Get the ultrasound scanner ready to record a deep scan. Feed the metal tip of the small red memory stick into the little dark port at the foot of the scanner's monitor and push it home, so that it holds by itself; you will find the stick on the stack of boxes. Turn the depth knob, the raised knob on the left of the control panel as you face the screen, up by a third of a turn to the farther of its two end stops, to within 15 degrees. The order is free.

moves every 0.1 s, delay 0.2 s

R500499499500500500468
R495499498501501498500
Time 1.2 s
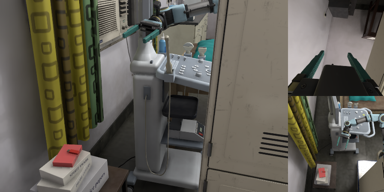C524 R494545480447519418585512448080e615517517

R488499496503502495500
R478503494505504493500
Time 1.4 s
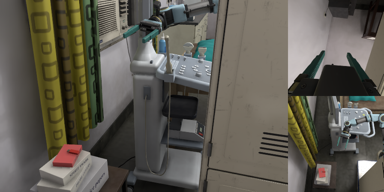C524 R494545480447519418585512448070e615517517

R469508492507507490500
R465513490507509489500
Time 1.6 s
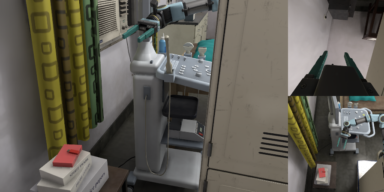C524 R490545479446524419584510447052e613515515

R464517489507511489500
R463522490507513489500
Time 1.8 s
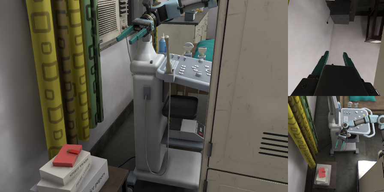C524 R483547477444532424582506443048e607511511

R464524490506514490500
R465526490505515491500
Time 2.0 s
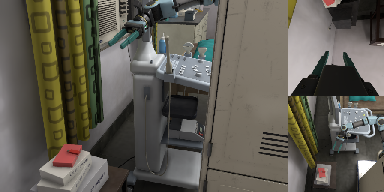C524 R475552474441541430577503436048e601507506

R467528490505516491500
R469530490505517492500
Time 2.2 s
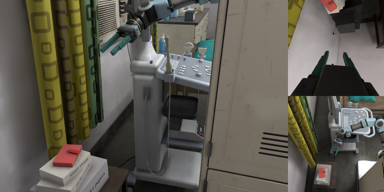C524 R467557472438548438570500429048e595504501

R472532490505517494500
R473534490504518495500
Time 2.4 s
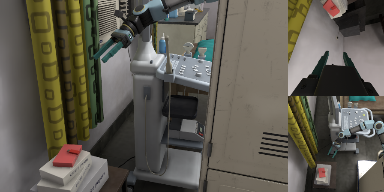C524 R460563469434554447562498421048e589502496

R476535491503518496500
R478537490503518496500
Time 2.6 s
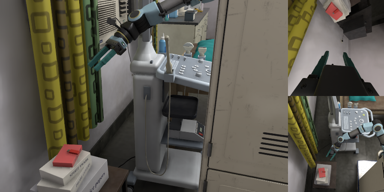C524 R454571467431558458551498414048e583501491

R481539490503518497500
R484541490502519499500
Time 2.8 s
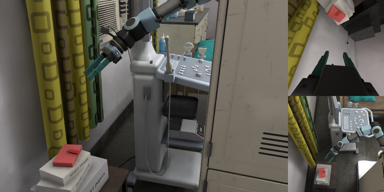C524 R449578465428561468540499408048e578500487

R487544490502519499500
R490545490501519500500
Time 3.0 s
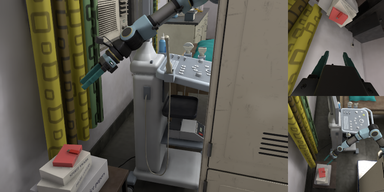C524 R444587463425563479527500404048e571501482

R492545490501519501500e467518487
R494547492501518501500e466523489
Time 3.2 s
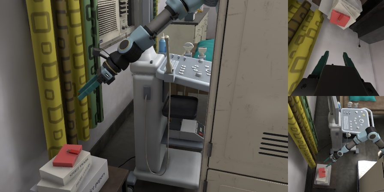C524 R441596460423563489514500401048e565503478

R495546491501518502500e464528492
R497548493501518503500e464533494
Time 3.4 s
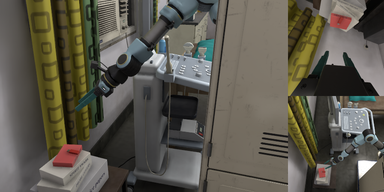C524 R440606458422563500500501400048e558507475

R497548493501518504500e463538492
R497543495500516503500
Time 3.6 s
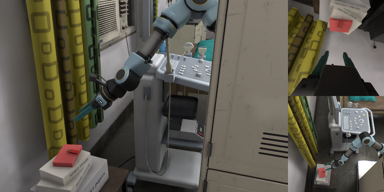C524 R439617457422561511487501401048e551513474

R498535498500514502500
R498526501500511502500
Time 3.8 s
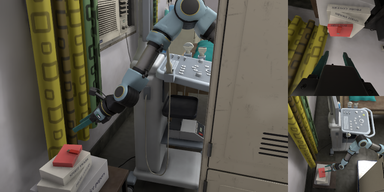C524 R438627455422559521474501403048e543521472

R498519501500508502500
R498510501500505501500
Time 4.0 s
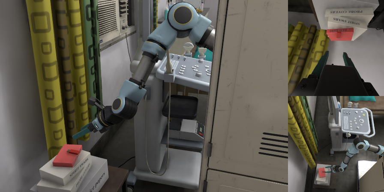C524 R437634455424558529465500406048e537528470

hold
hold
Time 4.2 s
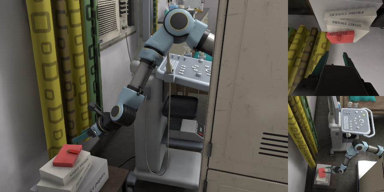C524 R437638455425557533460500408048e534532469

hold
hold
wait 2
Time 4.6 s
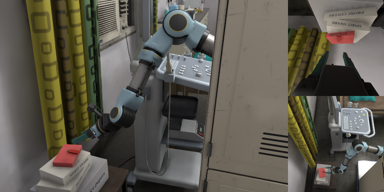C524 R437638455425557533459500409048e533533468

hold
R497507501500497500492
R492515501500493500500
R490522502500491500500
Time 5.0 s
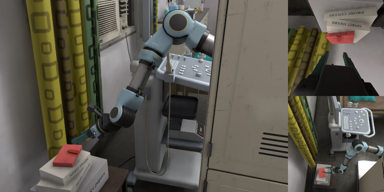C524 R436638455425557533460500408048e533533468

R490525501500491500500
R491522501500493500500
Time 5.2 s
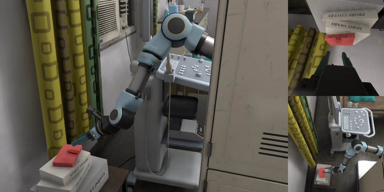C524 R434643456423557528465500406040e532536470

R493518501500496500500
R495513501
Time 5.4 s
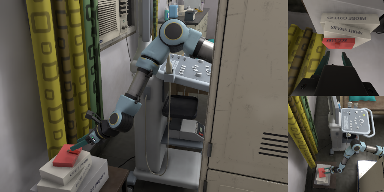C524 R432649456422558523471500404040e531542472

R497509501
R499504501
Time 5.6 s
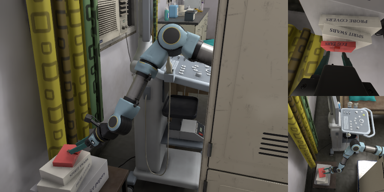C524 R430652456421558522473500404040e530546474

hold
hold
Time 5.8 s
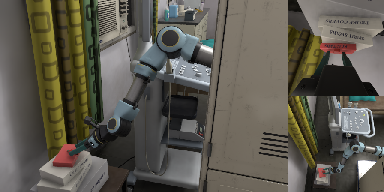C524 R430654456421558522473500404040e529548474

hold
R500499500500500500460
hold
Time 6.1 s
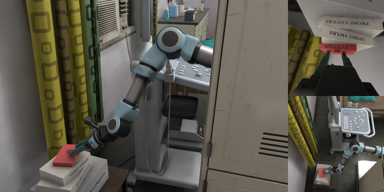C524 R430654456421558522473500404040e529548474

hold
R501499500
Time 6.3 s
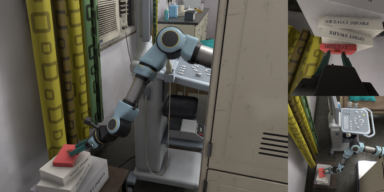C524 R430654456421558522473500404033e529548474

hold
hold
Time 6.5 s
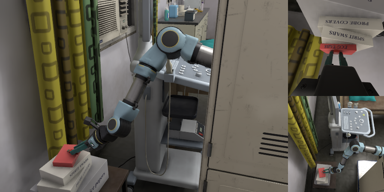C524 R430654456421558522473500404018e529548474

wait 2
R502489500503497499500e502487495
R505478501506495498500e506475492
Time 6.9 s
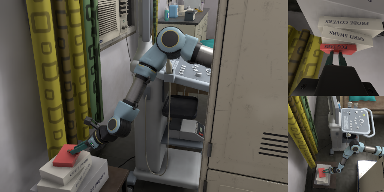C524 R430654456421558522473500404017e529548474

R508467503509492497500e511466493
R511462507512490497500e516460494
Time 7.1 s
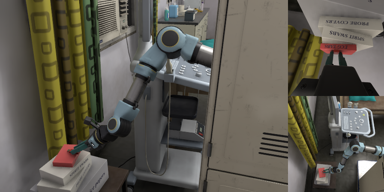C524 R430653456421558521475502403017e529546473

R514458512513489496500
R516458514512488496500
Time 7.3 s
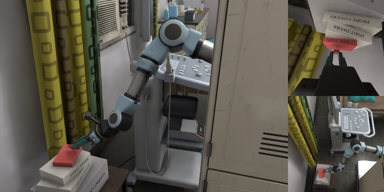C524 R432646457421558521481509402017e531539472

R517457518513487496500
R518458520513487496500
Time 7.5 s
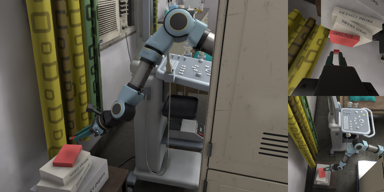C524 R434638459421558520489519402017e536530471

R518459521513488496500
R519459523513487496500
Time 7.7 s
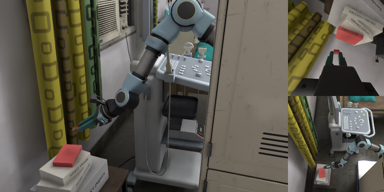C524 R438628463420558518499528404017e542521471

R519459524513487496500
R518460524512487497500
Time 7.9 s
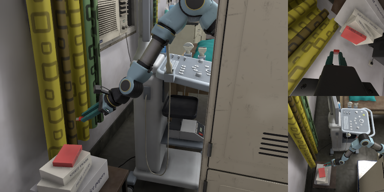C524 R442619468420558516509538408017e549513471

R517460525512487497500
R517461525513487496500
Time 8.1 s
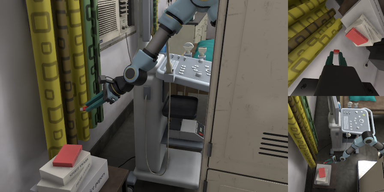C524 R446611473420559514519546413017e556506471

R516461525513487496500
R515460526513487497500
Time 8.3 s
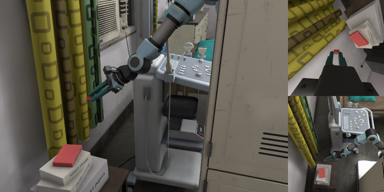C524 R449602479420559512528553420017e564500473

R514460526513487497500
R514462525513488497500
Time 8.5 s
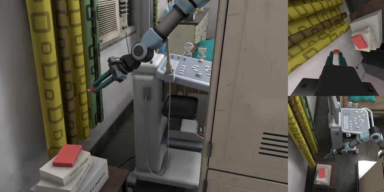C524 R452594484421560510537560429017e571496473

R515463525513488497500
R515463525513487496500
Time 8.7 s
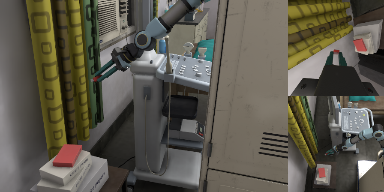C524 R455585490421561508545566440017e579493475

R516464525513487496500
R519466524513487497500e530501517
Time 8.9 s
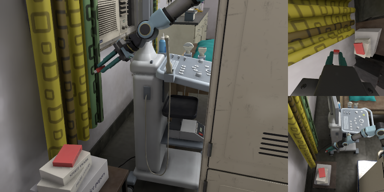C524 R459577495422562508551570451017e585492478

R521469523512487497500e531503518
R524471523512487497500e530503515
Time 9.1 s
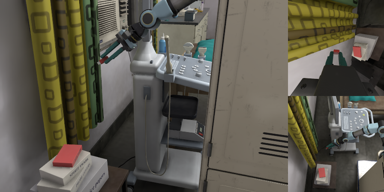C524 R462569501423564506558573464017e591491480

R528473522513487497500e531502513
R532476521513487497500
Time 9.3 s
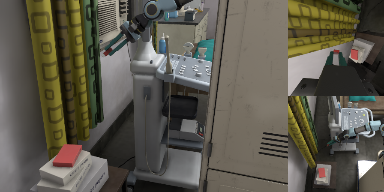C524 R466562506424565505562575477017e598492484

R536479521513487497500
R539482521512486497500
